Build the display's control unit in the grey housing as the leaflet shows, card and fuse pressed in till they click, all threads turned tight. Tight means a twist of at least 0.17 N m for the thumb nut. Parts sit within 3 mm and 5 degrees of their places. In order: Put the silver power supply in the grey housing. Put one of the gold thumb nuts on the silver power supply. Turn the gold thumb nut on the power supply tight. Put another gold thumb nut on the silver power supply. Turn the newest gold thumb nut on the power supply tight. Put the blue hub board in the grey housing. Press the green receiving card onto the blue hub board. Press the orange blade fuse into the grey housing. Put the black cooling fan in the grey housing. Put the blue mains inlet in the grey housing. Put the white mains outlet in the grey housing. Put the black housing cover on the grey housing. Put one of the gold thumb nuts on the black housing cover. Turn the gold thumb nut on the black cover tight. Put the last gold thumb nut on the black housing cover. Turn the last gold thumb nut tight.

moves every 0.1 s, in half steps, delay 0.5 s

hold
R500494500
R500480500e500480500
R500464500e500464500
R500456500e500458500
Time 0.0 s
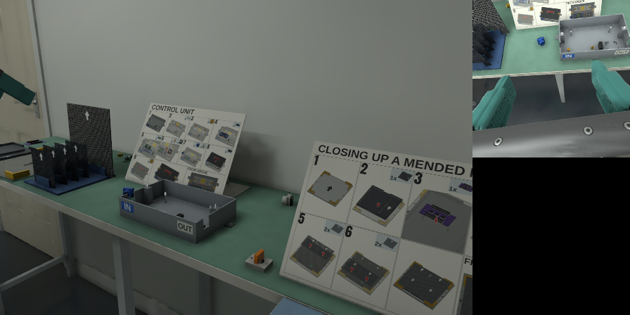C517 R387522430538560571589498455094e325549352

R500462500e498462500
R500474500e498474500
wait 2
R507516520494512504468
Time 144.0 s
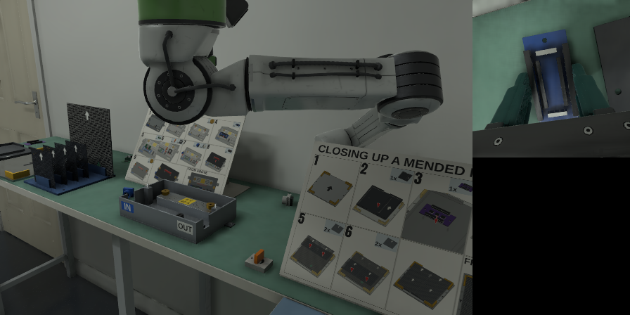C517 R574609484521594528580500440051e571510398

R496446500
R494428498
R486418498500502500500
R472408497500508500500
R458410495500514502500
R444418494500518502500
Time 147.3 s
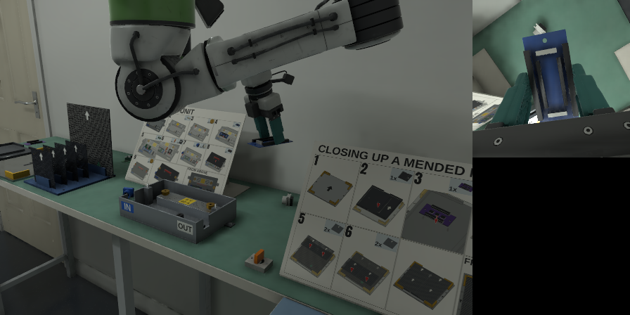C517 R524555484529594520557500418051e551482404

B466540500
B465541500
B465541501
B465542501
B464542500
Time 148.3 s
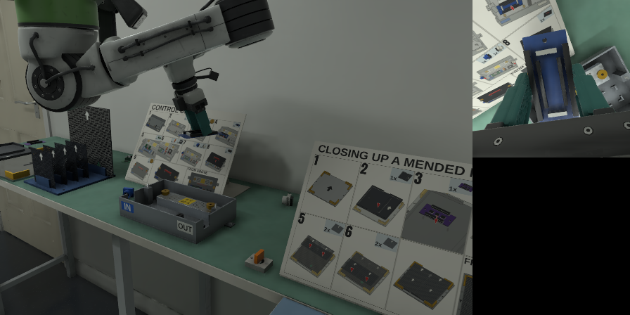C517 R473555505529594520557500418051e500482426

B470535500
B472533500
B474530500
B477527500
B479525500
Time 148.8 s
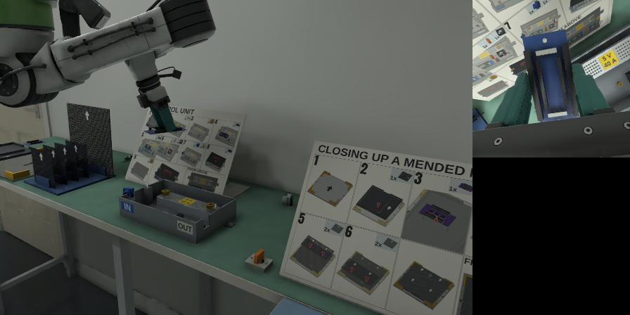C517 R445555517529594520557500418051e473482438

B481522500
B485518500
B488515500
B490511500
B493507500
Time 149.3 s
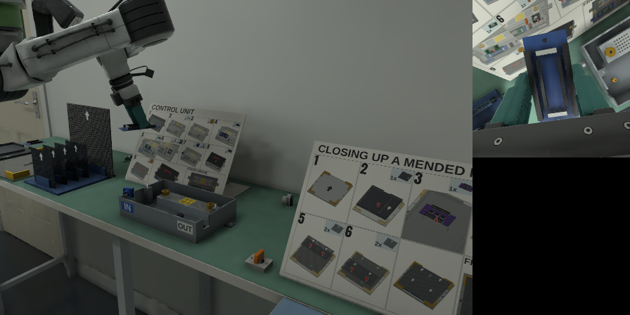C517 R423554526529594520557500418051e451482447

B497504500
hold
hold
R502500496500502500500
R515512476500510500500
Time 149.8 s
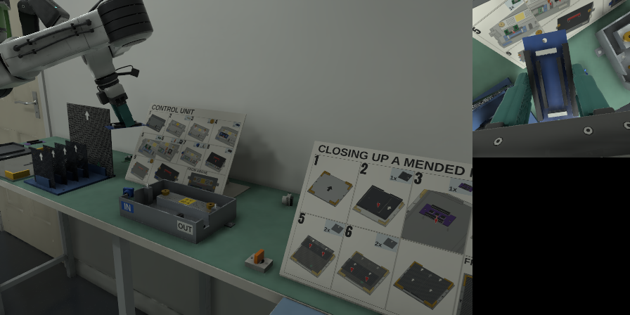C517 R412555531529594520557500418051e439482452

R530526451500520500500
R542536431500534500500
R551544420500546500500
R555546414500556500500
R555546412500562500500
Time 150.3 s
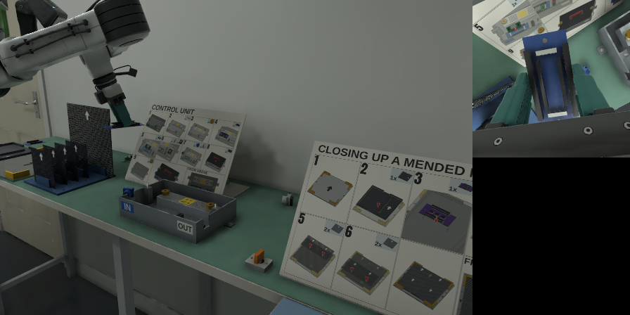C517 R411555531529594520557500418051e438482452

R553546412500566500500
R553546412498566500500
R551546412498562500500
R551548414500560500500
R549552416500554500500
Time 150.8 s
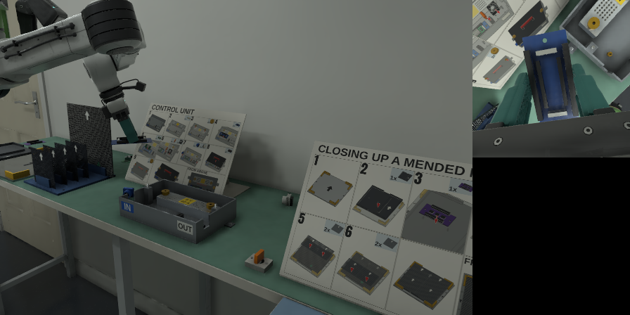C517 R423565513534594510525501403051e437487436

R546558425500544500500
R534566445500526500500
R521570465498512500500
R509564484
R502552494
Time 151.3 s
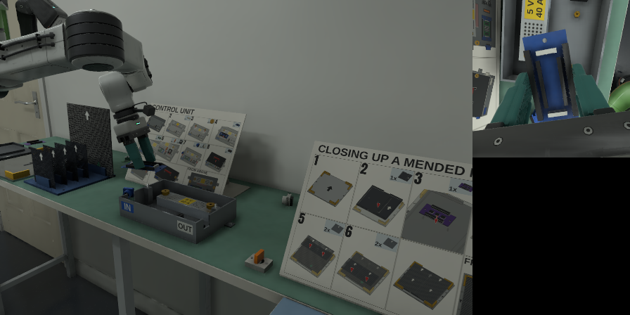C517 R437578489533594489466501406051e434495420

R500536498
R500522500
R500510502
R498502502
hold
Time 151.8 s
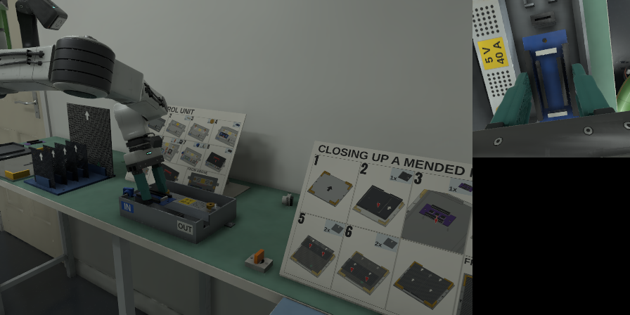C517 R445596476529594481445500416051e432507412

hold
hold
hold
hold
R500500500
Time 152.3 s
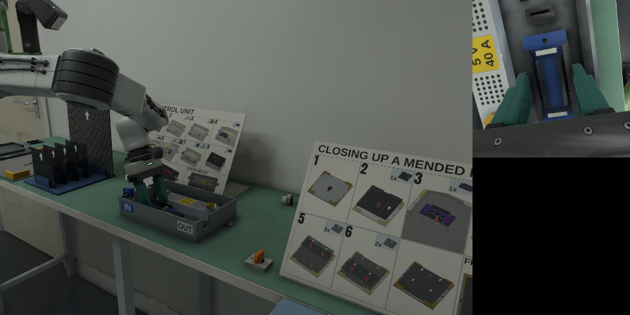C517 R445602476529594481445500416051e432511413

R502504500
R502508500500500498500
R500510500
R500510500
R500510500
R500510500
R500510500
R500506500
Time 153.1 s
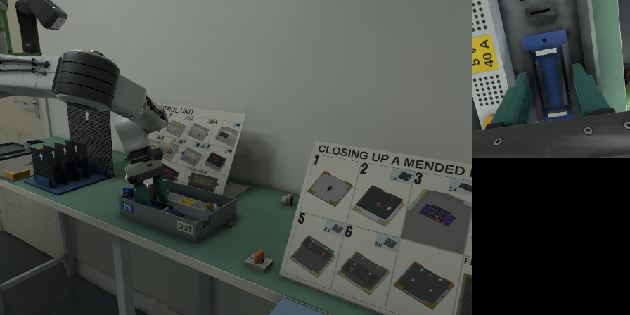C517 R446603476530594481445500416051e432511413

R500502500
hold
hold
R500502500500500500510
R500502500500500500508e504492504
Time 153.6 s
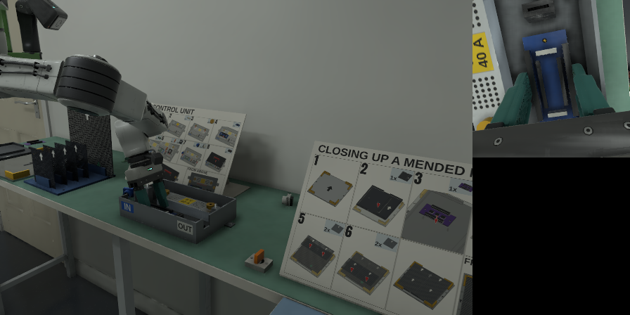C517 R446606476530594481445500416051e433514413

Re504494502
hold
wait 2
R500492500
R500478500
R500458498
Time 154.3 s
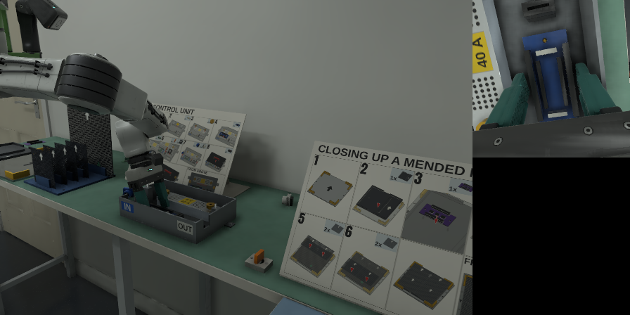C517 R446606476530594481445501416061e433513414

R500436498
R498428500
R498434500
R500454500
R500478500
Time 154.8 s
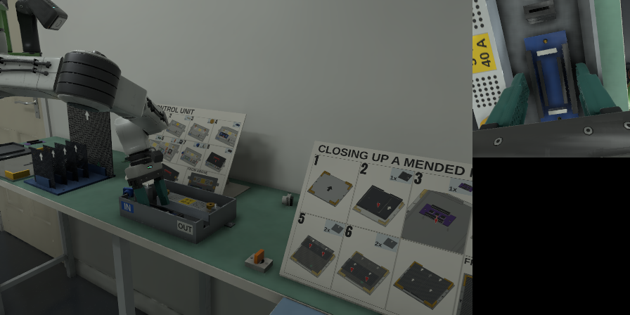C517 R446603476530594481445501416059e433512413

hold
hold
hold
Re498526490
Re493558478
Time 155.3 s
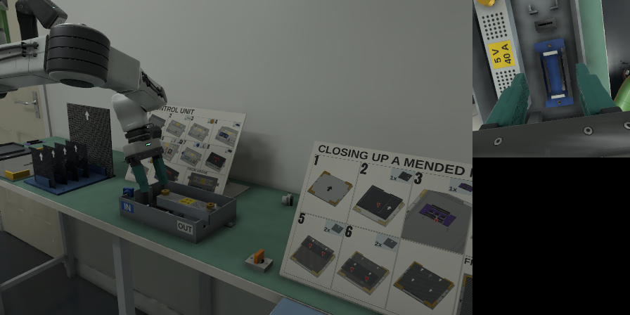C517 R446587476530594481445501416059e431501411

Re493570478
Re491568480
Re487572484
Re488572490
Re488560492
hold
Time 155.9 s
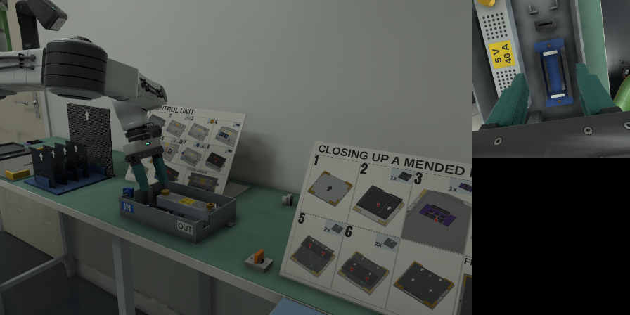C517 R445587476529594481445500416059e430506408

hold
hold
R491482524500496500493e519472521
R480460551500492498500e538450547
R468444571502486498500e544430565
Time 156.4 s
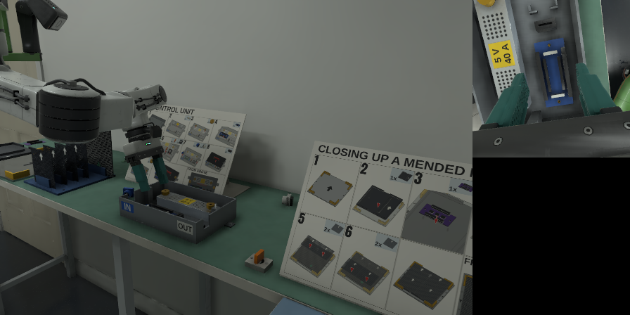C517 R445587476529594481445501416059e427525404

R465436583504482500500e542434577
R463432591508480500500e534448577
R461436591510478500500
R461434591514474500500
R461432593518472499500
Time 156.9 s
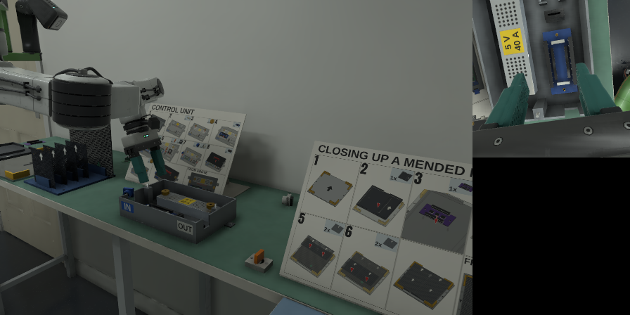C517 R442582483531593483449501414057e430520410

R461432593520470501500
R461434595520468501500
R461434595520468501500
R459432593518466503500
R459432593514466504500
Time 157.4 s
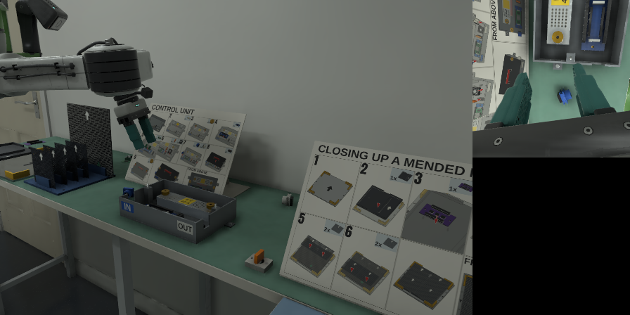C517 R432564508534594499469510406052e439507429

R461434593512468502500
R461438595506468498500
R463440593502468496500
R463440597500466494500
R467442597500466494500
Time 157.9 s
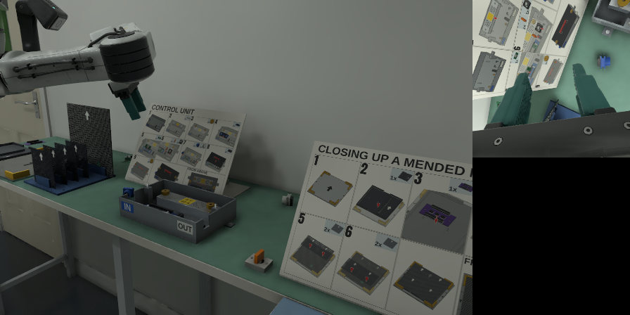C517 R421545533529593524498526403052e442501445

R467444599500468492500
R469446599502468492500e473478589
R467446601502468492500
R469448601502468492500e463486589
R467454603502470490500e457492591
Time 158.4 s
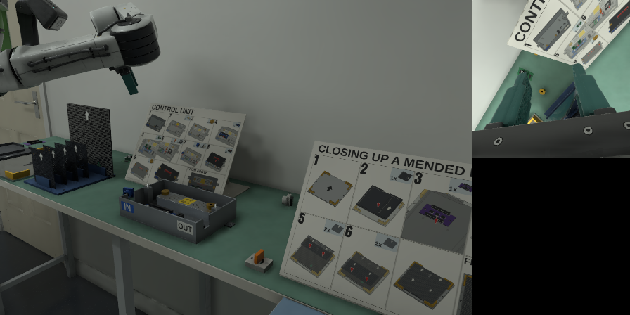C517 R411528559522591535528528408052e441493467

R467470601500470490500
R465510589498470488500
R466552573495472484500
R473588545493474484500
R481608517491474484500
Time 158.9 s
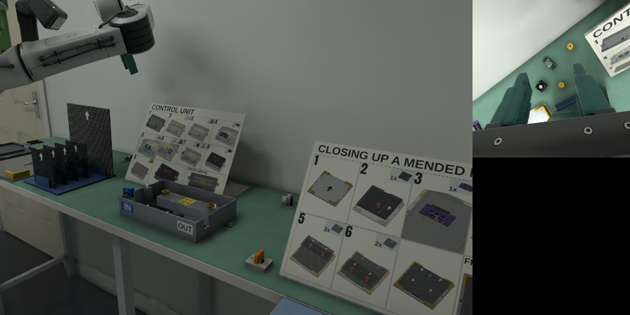C517 R402514587517590540556525421052e432486492

R486618502491476484500
R484618501494476486500
R484616501494476490500
R484614501496476492500
R482614503498478494500
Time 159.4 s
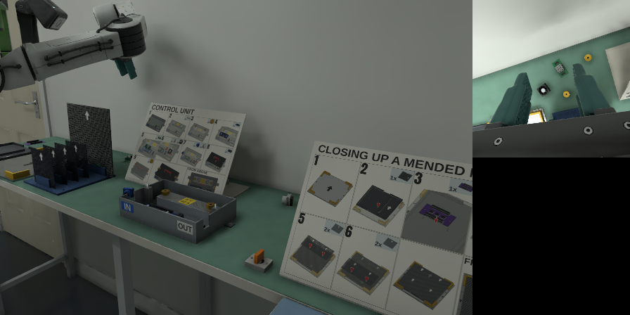C517 R394525606517590540577513438052e422489511

R482614503498480496500e502572506
R482614503498480498500e500572502
R482612501500482500500
R486590500500488500500
R490562500500492500500
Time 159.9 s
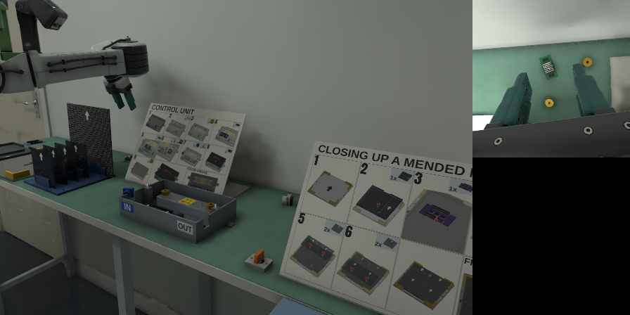C517 R389557607518590539590501457052e423503514

R494532500
hold
hold
hold
hold
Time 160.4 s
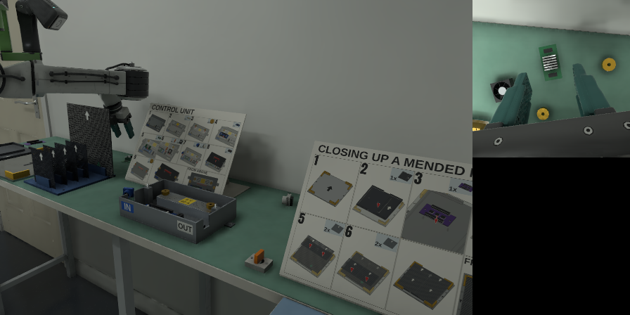C517 R385585607513591540596499471052e422521515

R505520516
R507544534500498500500
R505562534
R505566524
R502562514502500500500
R502550506
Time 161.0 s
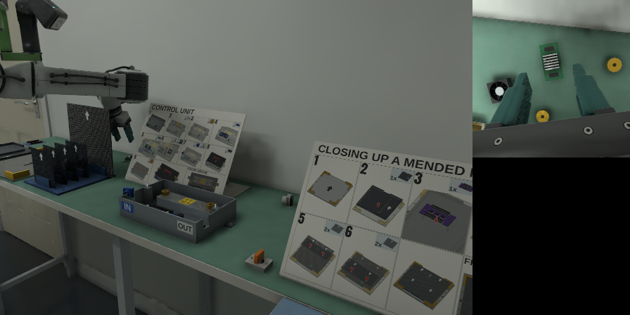C517 R385588608512591540596499472052e422523515

R500534502
R500522500
hold
R500502500
hold
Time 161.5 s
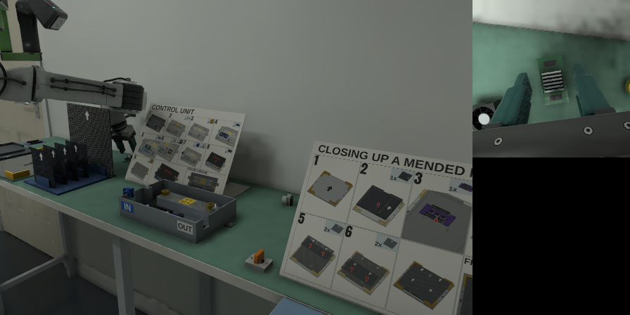C517 R386604614512591541596500473052e417532519

R500500500500500500460
R500498498500500500460
R500498498500500500460
hold
R500500500500500500460
R500500500500500500465
hold
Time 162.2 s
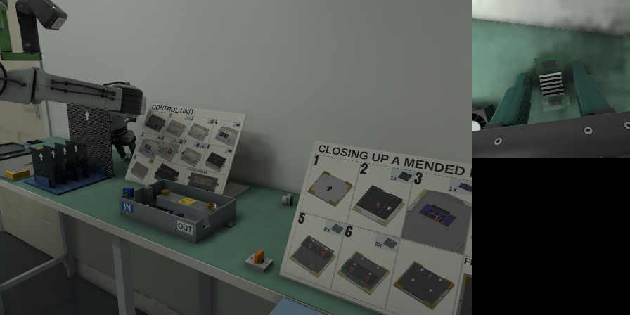C517 R386608615512590541596500473052e416535519

hold
hold
hold
R500486500
R500470500
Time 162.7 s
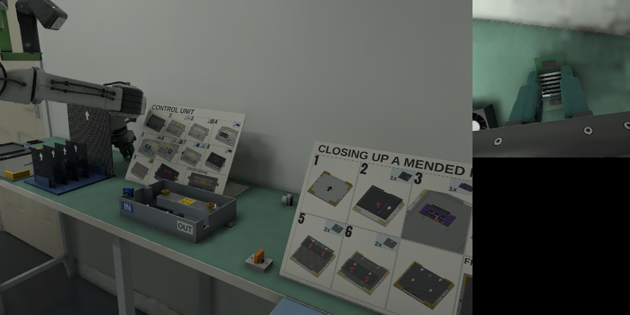C517 R386608614512590541596500473026e416535519

R502448500
R500430500
R500408500500504500500
R500392498500510500500
R502384498500516500500
R502382498500520498500
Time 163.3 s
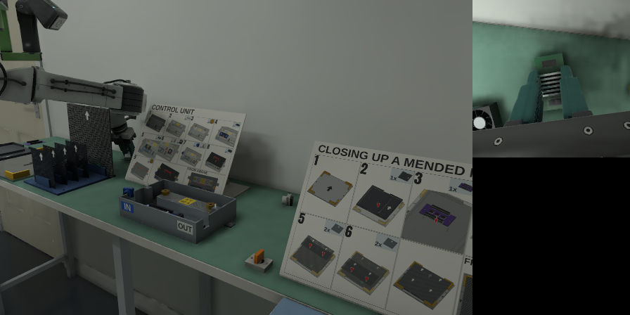C517 R386604614512590541596500473025e416533519

R502382496498524500500
R506384490498528500500
R517394467500530500500
R526410441500532500500
R537438417500536500500
